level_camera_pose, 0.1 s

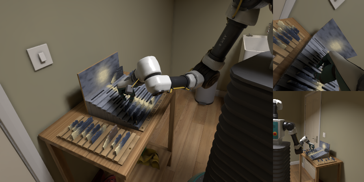R -65 418 621, 1 98 21, -85 -10 52, 5, tips 15 32 124, 16 61 126, 7 43 74, -10 40 66, -22 40 58. Base. Camera 1354, -3 52 86, 100 6 0
R484604405501598521415490552005t500500500i500500500m500500500r500500500l500500500 B500500500

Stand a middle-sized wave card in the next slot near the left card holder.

R477603396500599516417490555005m500501500r500500499l501500501
